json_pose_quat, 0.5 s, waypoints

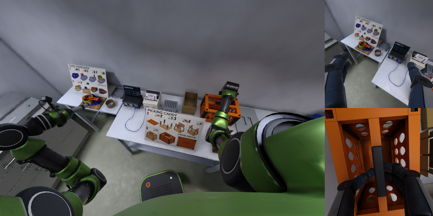R 529 -650 178, -16 -17 -97, -88 47 6, 15, tips 0 -15 144, 12 17 146, -12 17 145. L 524 331 466, 84 0 -54, 0 -100 0, 126, tips 0 75 145, 12 -74 147, -12 -74 147. Base. Camera 105 -19 899, 57 -14 -81, -24 -97 0
{"right": {"position": [0.529, -0.650, 0.178], "rotation": [0.110, 0.514, -0.850, 0.031], "gripper": 0.015, "thumb": [0.000, -0.015, 0.144], "index": [0.012, 0.017, 0.146], "middle": [-0.012, 0.017, 0.145]}, "left": {"position": [0.524, 0.331, 0.466], "rotation": [0.001, -0.876, 0.002, -0.482], "gripper": 0.126, "thumb": [0.000, 0.075, 0.145], "index": [0.012, -0.074, 0.147], "middle": [-0.012, -0.074, 0.147]}, "base": [0.000, 0.000, 0.000]}

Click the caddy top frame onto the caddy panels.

{"right": {"position": [0.529, -0.649, 0.164], "gripper": 0.000, "thumb": [0.000, 0.015, 0.127], "index": [0.012, -0.012, 0.131], "middle": [-0.012, -0.011, 0.131]}, "left": {"position": [0.524, 0.332, 0.466]}}
